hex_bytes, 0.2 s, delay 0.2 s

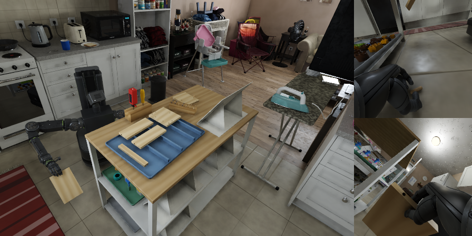R -771 1251 986, 62 57 -54, 43 -82 -38, 9, tips 14 26 104, 19 47 106, 7 47 103, -10 46 101, -22 46 91. L -254 1638 1401, -47 86 18, 36 0 93, 10, tips 14 -24 91, 15 -55 91, 5 -37 63, -8 -34 55, -18 -32 50. Base. Camera 1646, 4 57 82, 100 -7 0

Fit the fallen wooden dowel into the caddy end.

800800800800800800FF98008008008008008007FF7F37F38008008008008008007F77FE804800800800E1B800800800800800800800800800800800800800800800800800800
